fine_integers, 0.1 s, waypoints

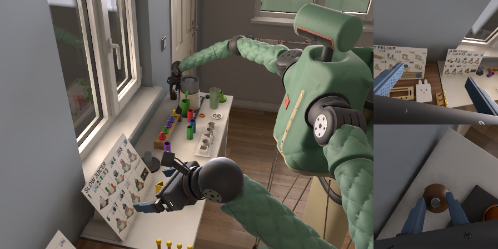R 607 -1073 74, 15 -27 -95, -86 -51 0, 37. L 661 546 656, 66 -49 -57, -54 -84 10, 110. Base. Camera 614 1144 1230, -4 -83 -55, -100 4 1
60698,-107292,7432,25659,-14706,4022,3657,66121,54612,65631,24246,-6505,12275,11000,0,0,0

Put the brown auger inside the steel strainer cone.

60724,-107263,7411,25647,-14701,4031,0,66142,54567,65637,24233,-6505,12285,11000,-2,-7,-4
